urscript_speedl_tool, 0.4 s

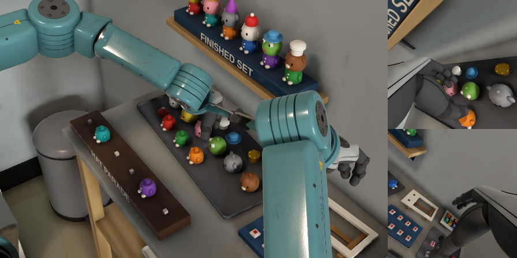R 187 582 517, 0 100 0, 82 0 57, 96, tips 15 -12 123, 21 106 124, 4 106 125. L 31 764 853, -1 100 -1, -25 -1 -97, 51, tips 15 -14 125, 24 -79 126, 7 -80 126. Base. Camera 832, 0 66 75, 100 0 0

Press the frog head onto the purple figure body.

speedl(in_tool([0.000, 0.000, 0.000, 0.00, 0.00, 0.00]), a=5) # right
rq_move(0) # right
set_thumb([0.000, 0.000, 0.000]) # right
set_index([0.000, 0.000, 0.000]) # right
set_middle([0.000, 0.000, 0.000]) # right
speedl(in_tool([0.036, -0.021, 0.015, 0.00, 0.00, 0.00]), a=5) # left
rq_move(119) # left
set_thumb([0.000, 0.000, 0.000]) # left
set_index([0.000, 0.000, 0.000]) # left
set_middle([0.000, 0.000, 0.000]) # left
set_base([0.000, 0.000, 0.000])
